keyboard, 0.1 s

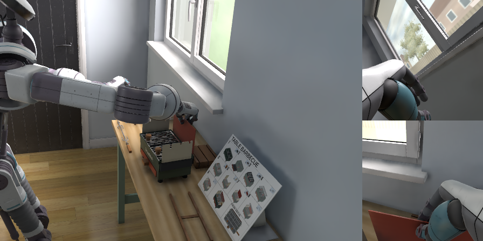R 73 800 1682, -9 87 48, 94 -8 33, 0, tips 21 49 153, 29 67 154, 6 68 154. L -286 870 2217, 39 69 61, -36 73 -58, 20, tips 21 -38 153, 30 -78 155, 6 -78 155. Base. Camera 1053, 3 43 90, 100 -7 0

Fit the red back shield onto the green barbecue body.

R> a1 f3
